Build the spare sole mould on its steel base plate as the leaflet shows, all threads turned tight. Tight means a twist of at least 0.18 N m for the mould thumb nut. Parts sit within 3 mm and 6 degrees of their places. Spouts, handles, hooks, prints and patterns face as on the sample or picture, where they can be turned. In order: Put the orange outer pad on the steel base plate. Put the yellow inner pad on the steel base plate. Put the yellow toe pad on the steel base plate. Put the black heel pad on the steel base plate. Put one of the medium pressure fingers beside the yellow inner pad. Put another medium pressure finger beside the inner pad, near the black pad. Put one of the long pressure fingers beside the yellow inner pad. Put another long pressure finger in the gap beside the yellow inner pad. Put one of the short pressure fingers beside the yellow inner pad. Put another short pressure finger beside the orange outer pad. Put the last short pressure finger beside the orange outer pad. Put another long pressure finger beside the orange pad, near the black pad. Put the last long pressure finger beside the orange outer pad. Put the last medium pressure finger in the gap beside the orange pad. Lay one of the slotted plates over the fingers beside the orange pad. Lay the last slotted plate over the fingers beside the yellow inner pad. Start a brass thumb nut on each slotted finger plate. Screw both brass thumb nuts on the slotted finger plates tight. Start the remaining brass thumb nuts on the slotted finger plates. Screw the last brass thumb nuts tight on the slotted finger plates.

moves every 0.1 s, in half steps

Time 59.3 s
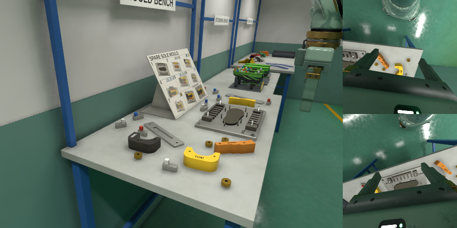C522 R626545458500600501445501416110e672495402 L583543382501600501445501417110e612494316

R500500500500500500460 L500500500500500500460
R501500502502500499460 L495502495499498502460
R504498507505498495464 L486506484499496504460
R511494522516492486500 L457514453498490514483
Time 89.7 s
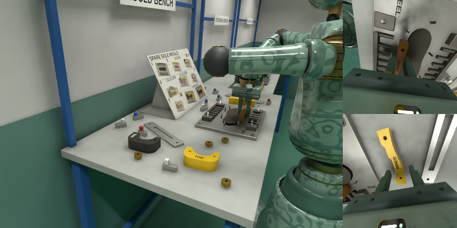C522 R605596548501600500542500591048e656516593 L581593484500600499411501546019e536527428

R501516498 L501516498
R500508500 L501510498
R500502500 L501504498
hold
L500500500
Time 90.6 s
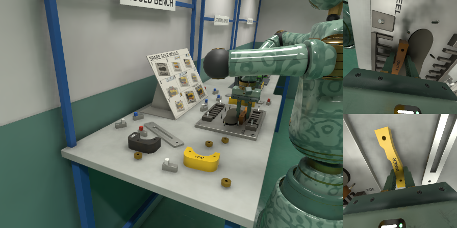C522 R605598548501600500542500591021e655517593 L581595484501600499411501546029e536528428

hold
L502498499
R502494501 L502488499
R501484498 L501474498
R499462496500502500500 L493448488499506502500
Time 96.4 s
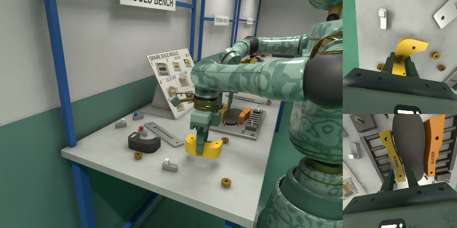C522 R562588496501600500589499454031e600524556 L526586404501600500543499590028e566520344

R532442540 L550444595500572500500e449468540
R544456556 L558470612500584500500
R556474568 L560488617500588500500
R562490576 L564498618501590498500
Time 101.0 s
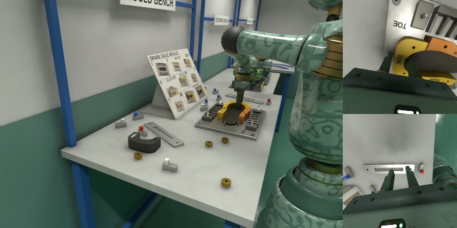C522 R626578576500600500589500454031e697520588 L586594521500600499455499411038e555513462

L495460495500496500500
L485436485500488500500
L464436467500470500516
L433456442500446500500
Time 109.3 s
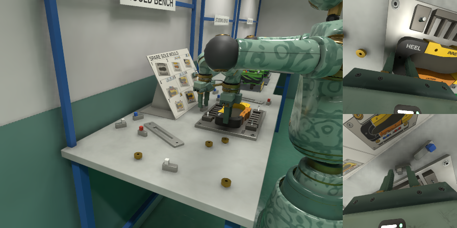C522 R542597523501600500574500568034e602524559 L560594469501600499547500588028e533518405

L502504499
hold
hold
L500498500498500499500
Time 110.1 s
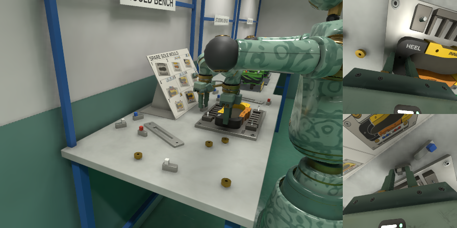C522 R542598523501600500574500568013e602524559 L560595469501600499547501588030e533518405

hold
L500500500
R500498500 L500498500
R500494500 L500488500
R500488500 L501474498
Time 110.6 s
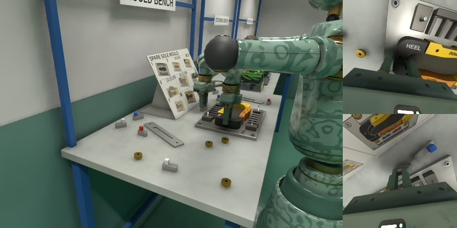C522 R542597523501600500574500568012e602524559 L560594469501600498547501588037e533518405

R502470499 L494452490500494500500
R502450499 L485434479500486500496
R503434497502506501500 L464440457500470500500
R505428495500514500500 L444460432500454500500
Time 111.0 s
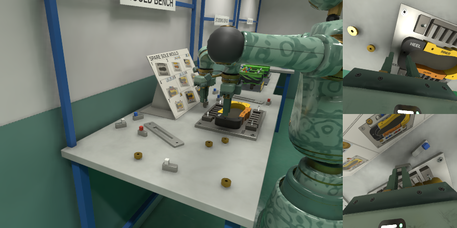C522 R542589523501600500575500567012e602519559 L556583464501600499537501593033e535512397

R511436491500526500500 L427480411500440500500
R518452488500538500500 L420494402499434502500
R523470486500552500500 L416500399499432502500
R525486484500560500500 L416500399498430501500
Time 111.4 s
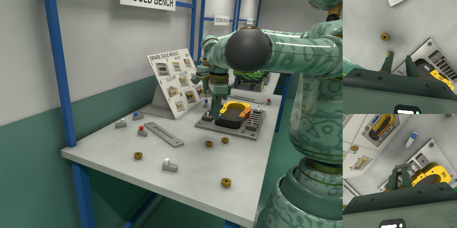C522 R545578521500600500590500545012e604513562 L540581445501600500492500600033e542513374

R524494480501564498500 L416500399498430499500e545508421
R526498480499564498500 L414500399498430499500e544506431
R526500480498564499500 L415500397499430502500e544508440
R526500480500564500500 L415500397498430501500
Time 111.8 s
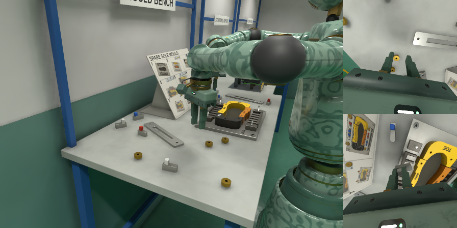C522 R550578517500600499600500500012e605515563 L523581424502600500445501583033e551515359

R526498482500562500500 L417500397498430501500
R521500483500556500500 L416500399498432501500
R518502488498544499500 L422500407498436501500
R513506491500530500500 L435502421498446501500
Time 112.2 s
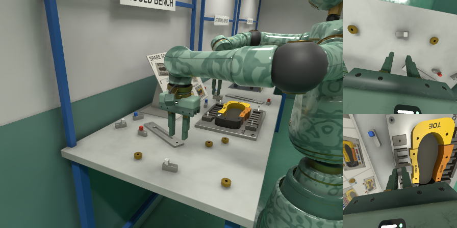C522 R555578513500600500592500461012e606518564 L506581404502600501412501548033e556517353

R507516496500516500500 L455512446498462501500
R505526497501506498500 L473524470498480501500
R502524499 L489528488499492502500
R500514500 L497522497
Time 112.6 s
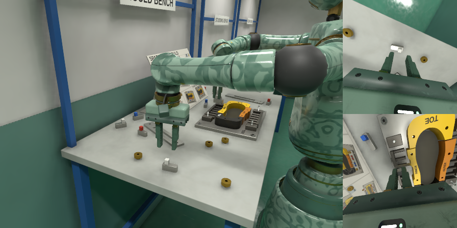C522 R556583513501600500589499455012e605521564 L500585396502600500405502531033e556518353

R500504500499500502500 L501512498
L502504501
hold
hold
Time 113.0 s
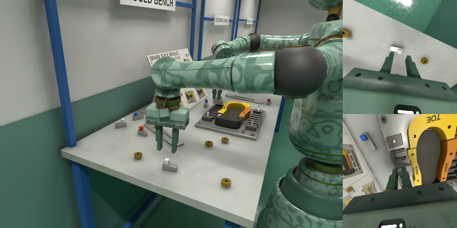C522 R556583513500600500589500454012e606521564 L500587396501600500405501531033e556519353

R502508499
R502514499 L500502500
R504516499 L502508501
R504514499 L502514501
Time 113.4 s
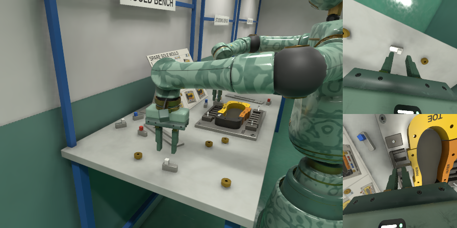C522 R556586513500600500589500455012e606523564 L500587396501600500405501531033e556519353

R505514497 L504522501
R505514497 L502528501
R502518499 L502532501
R502522501 L502530501500498500500
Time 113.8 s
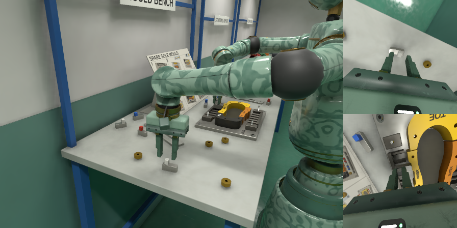C522 R556590513500600500589500454012e606525564 L500593397501600500405501531033e555521354

R502520501 L502524501
R500518500 L502518501
R500512500 L500510500
R500508500 L500504500
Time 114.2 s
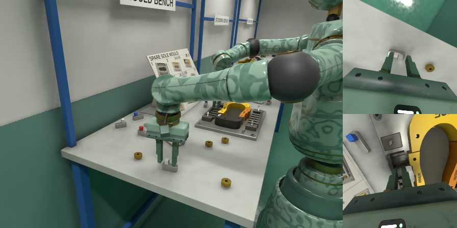C522 R556594513500600500589500455012e606528564 L500598397501600500405501530033e555522354

hold
hold
R500500500500500500510 L500500500500500500467
R500500500500500500508
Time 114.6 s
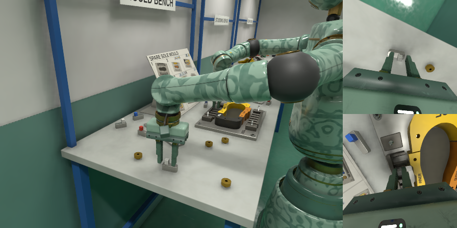C522 R556594513500600500589500455020e606528564 L500598397501600500405501530018e555522355

hold
L502498499
L502496499
R502492499 L500488500
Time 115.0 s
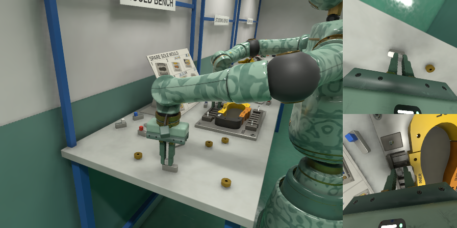C522 R556594513500600500589500455020e606528564 L500598397501600500405501530012e555522354

R502480501 L501476502
R503460505500498500500 L506448508e506480493
R504442514500494500513 L513422520500502500500
R508442538500484500500 L525414551500504500500
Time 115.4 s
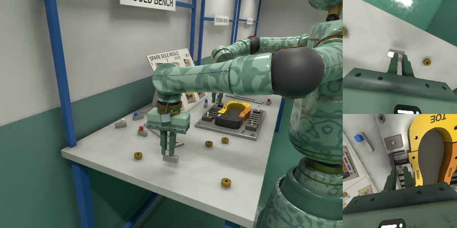C522 R557587514500600500590500456028e606523565 L501588399501600500405501531012e556519353

R511456563500474500500 L542428580
R515476587500464500500 L550456603500504500500
R518490605500456500500 L557480616500506500500
R520498612501452498500 L560494619501506498500e457490556
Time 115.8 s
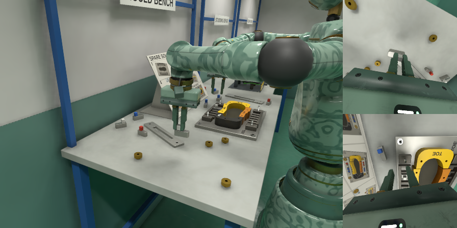C522 R559581530500600499598500479033e616517575 L510578418500600499406501534012e551516359

R520498614501450498500 L560496619501506498500e454490566
R520498614502450501500e558480539 L558498618500506500500e456490575
R520498614502450501500e557480533 L560500619502506501500e456494583
R520498614502450501500 L560498619502506499500e459494592
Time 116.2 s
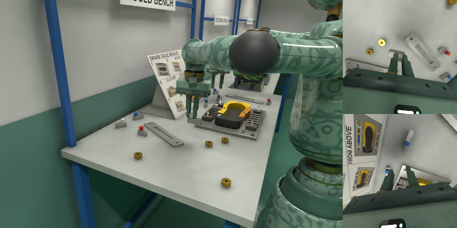C522 R563581554500600499599500515033e628514583 L522578442500600499407501538012e542514374

R520500614500450500500 L559500621502506499500
R518500613500452500500 L559500621502506499500
R520500614502452501500 L560500619501506498500
R520498612502450501500 L560498619500506500500
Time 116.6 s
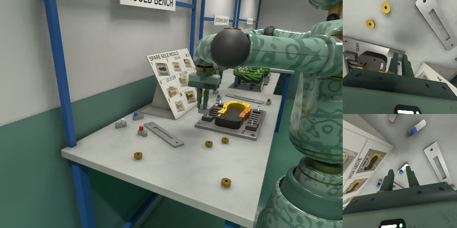C522 R567581578501600499588500548033e637512588 L534578467501600499409501542012e535514396

R520498605502452501500 L558498618502506501500
R516498592502458501500 L554500609
R511502572502468501500 L549502593502504499500
R508512544502480501500 L534512564
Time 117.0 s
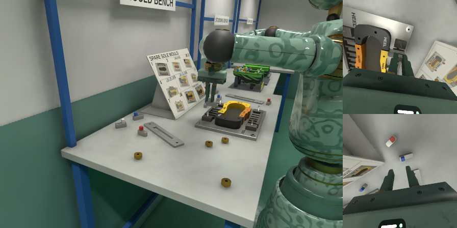C522 R570581597500600499570500572033e640512589 L545578489500600499411501545012e534515418

R505524520502490501500 L517522536
R501526504 L506526514500500500500
R500520500 L501522502
L500512500
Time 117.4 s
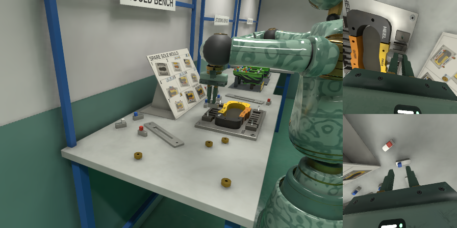C522 R571586600500600500566500575033e640515589 L547583494501600499411501545012e535518424

R502502499 L501504498
hold
hold
R501500498 L502506499
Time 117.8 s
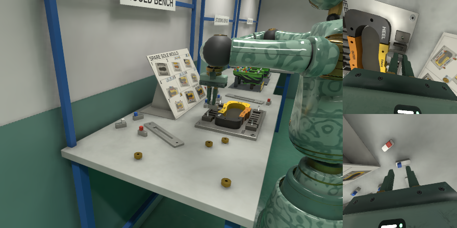C522 R571586600500600500566500575033e640515589 L547584494500600499411501545012e535519424

R501502498 L502514499
R501508498 L505516497
R500514500 L505514497
R500522500 L505512497
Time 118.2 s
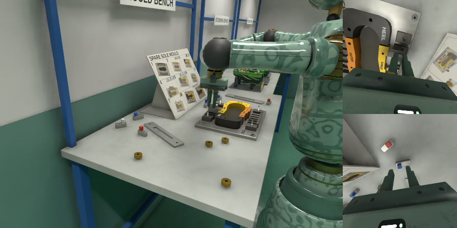C522 R571589600500600500566500575033e640516589 L548587494501600499411501545012e535521424

R500528500500498500500 L503514497
R501532498 L502518499
R501530498 L502522499
R501524498 L502520499
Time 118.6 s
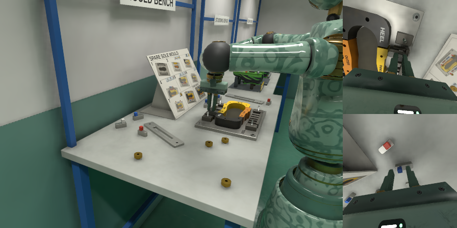C522 R571596600501600500566500575033e639519589 L548592493500600499411501545012e535523424

R502518499 L501518498
R502510499 L501512498
R502504501 L501508498
R500500500
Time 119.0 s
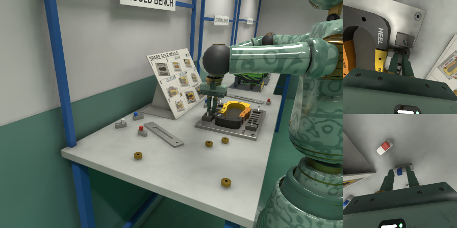C522 R571598600500600500566500575033e638521588 L548594493501600499411501545012e535525424

hold
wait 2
R500498500500500500467 L500500500500500500510
L500500500500500500508
hold
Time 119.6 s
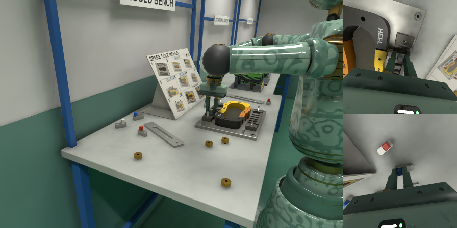C522 R570598600501600500566500575012e638521588 L547594493501600499411501545020e535525424

hold
R502494499 L502492499
R502486499 L502482499
R500462494500502500500 L495458495498506501500
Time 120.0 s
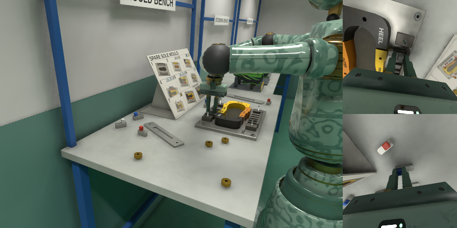C522 R571597600500600500566500575012e638520589 L548593493501600499411501545020e535524424

R498432485500506500500 L484428489495514503500
R492414460500516500500 L461418476492530506513
R487418428500530500500 L430430460487552511500
R481442397500540500500 L403454452481568517500
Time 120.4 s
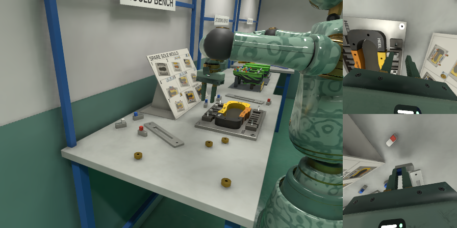C522 R570584595500600500572500570012e640513589 L542580490497600495419500559033e535512421

R478470379500548500500 L386480453479578521500
R476488371498552499500 L378494461482582526500
R474496370498554499500e450498478 L373498470487584530500
R475500368498554499500 L371496480493584531500e498488462
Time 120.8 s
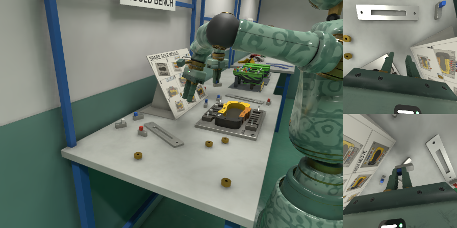C522 R564578567500600500593500536012e632511585 L515576481474596491469501595033e535504416

R475500368500552500500 L369496492497584532500e497498458
R475498368500552500500 L370494505501584534500
R477498369498554499500 L373496516505586533500
R477500369498554499500 L376496525512584530500
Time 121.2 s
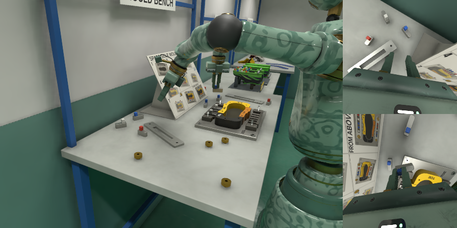C522 R559578540501600501600499499012e619513577 L488575481455588513529501596033e535507407

R477500369498554499500 L380496535515584527500
R477498377500550500500 L394498537518574524500
R480498388500546500500 L416504532517560519500
R485504415499536502500 L446520522513540514500
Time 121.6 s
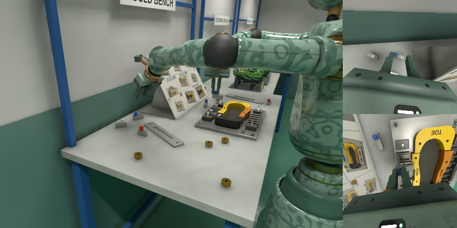C522 R554578514501600501593499464012e605516563 L466575488458578546573499568033e533518406

R492516446498522501500 L474544511508520508500
R496526476 L492554506
R500526494500502500500 L501542504
R502516501 L502522501
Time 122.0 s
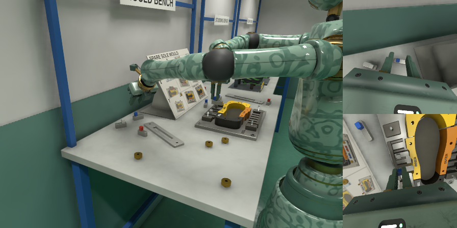C522 R553583507501600500589499455012e601520559 L463584490460575552579500561033e534527409

R502506501
hold
hold
L502500501
R502502501
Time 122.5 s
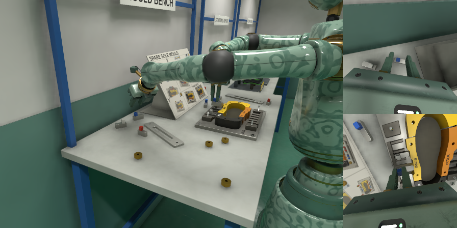C522 R553584507501600500589499455012e601521559 L463585489460575552579500561033e534527409

R502510501 L502500501
R502514499 L500504500
R504514499 L502512501
R505514497 L502520501500502500500
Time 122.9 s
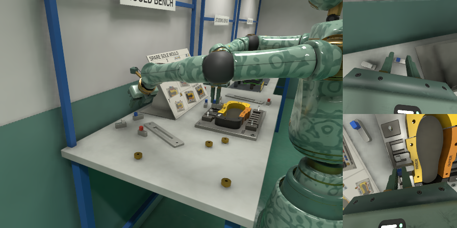C522 R553586507501600500589499455012e601522559 L463586490460575552579500561033e534528410

R505514497 L502526499
R502514499 L502530499
R502518499 L502530501
R502522501 L502528501
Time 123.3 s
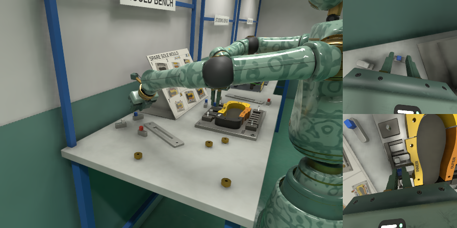C522 R553590507501600500589499455012e602525558 L463593490460575553580500561033e534532411

R500520500 L501522498
R500516500 L502516499
R501510498 L500506500
L500502500
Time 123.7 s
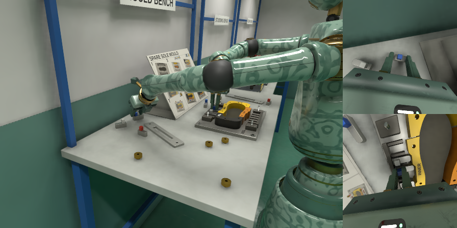C522 R553594507501600500589499455012e602527558 L463597490460575553580500561033e535534412

R500502500
hold
hold
R500498500
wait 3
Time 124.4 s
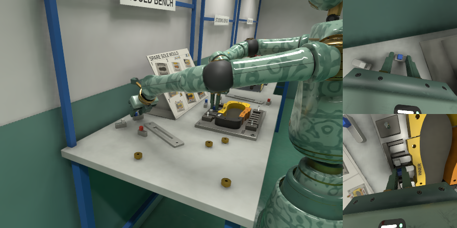C522 R553594507501600500589499455012e601527558 L463597490460575553580500561033e535534412

R501500498500500500510 L502498499500500500467
R501500498500500500508
hold
R502498501 L500498500
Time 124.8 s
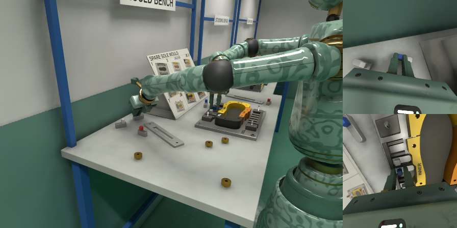C522 R553594507501600500589499455020e601527558 L463597490460575553580500561012e535534412

hold
R502490501 L500490500
R502480501 L502480499
R506452510500496500500 L507452496500502500500
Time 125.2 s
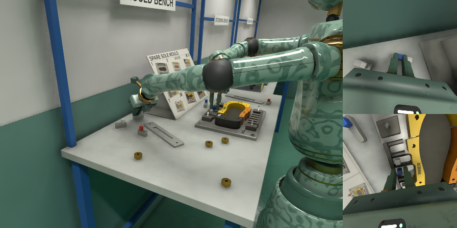C522 R553592507501600500589499455020e602526558 L463595490460575553580500561012e535533412

R512422524502488501513 L518424488500506500500
R524416557504472499500 L545414473500518500500
R537432589507454498500 L575422457500528500500
R542460618509442498500 L602448450500538500500
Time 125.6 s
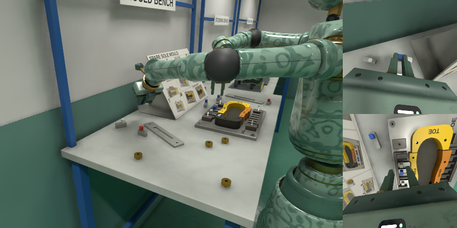C522 R557577518501600503596500473033e608514567 L471580484466575556586500552012e534524398

R540484632511436499500 L618474450501544498500
R532498638511434499500 L630492460501546498500
R525500640511432499500 L637496472501548498500
R516498642512434501500 L642500490501548498500
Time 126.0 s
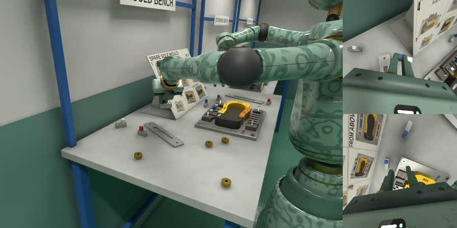C522 R564575546498600509598500519033e624509580 L497577476485575564597500523012e539522378

R510498640512434503500 L639500508500546500500e513496470
R500500641512434503500 L636500526500546500500
R491500641509434505500 L633498544501548498500
R484498639509434507500 L626498561501548498500
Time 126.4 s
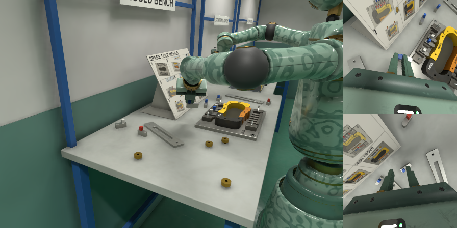C522 R564575571491599513582500557033e637508587 L521577479504575566600500494012e540522376

R478498637508434508500 L619500573501546498500
R472504629508436508500 L603500577501542498500
R467510617506440508500 L586500572501538498500
R471528587504456507500 L558508554500526500500e486504565
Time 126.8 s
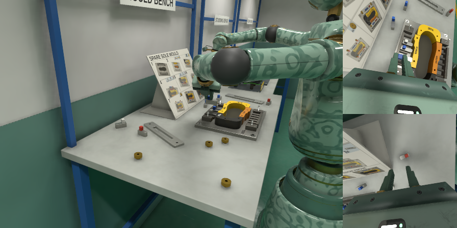C522 R558576601479597509543500590033e640511589 L546577496527575560592499461012e535524391

R480548555505472505500 L533520530502514501500e494504538
R491548524503486503500 L513524512502506501500e499514518
R496534505 L504522501e500514506
R499518498 L501514498
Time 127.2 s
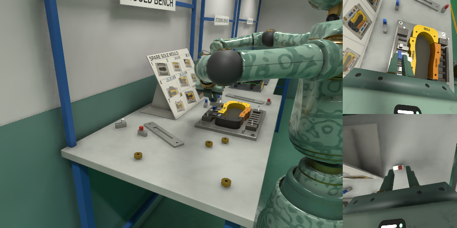C522 R556584609476597508530500595033e638517588 L550581500531575559589499454012e534526397

hold
hold
hold
hold
R500502500 L501504498
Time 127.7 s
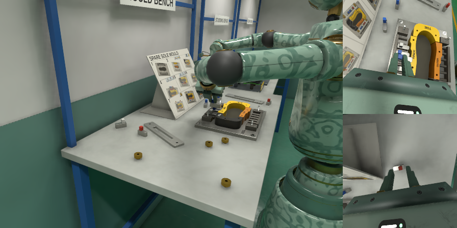C522 R556586609476597508530500595033e638517588 L550583500531575559589499454012e534526397

L501512498
R501508498 L503516497
R501514498499502502500 L505514497
R501522498 L505512497
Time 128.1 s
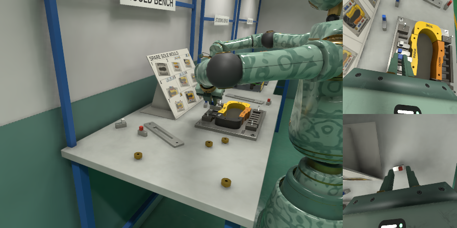C522 R556587609476597508531500595033e637518588 L550585500531575559589499454012e535528397

R502528501500502500500 L503514497
R502532501 L502518499
R500530500 L502522499
R501524498 L502522499
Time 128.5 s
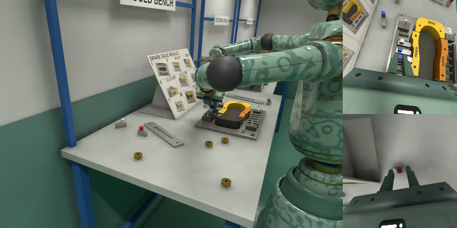C522 R556594609476597508532500595033e636522588 L551589500531575559589499454012e535530397

R501518498 L501520498
R501512498 L501514498
L500506500
L500502500
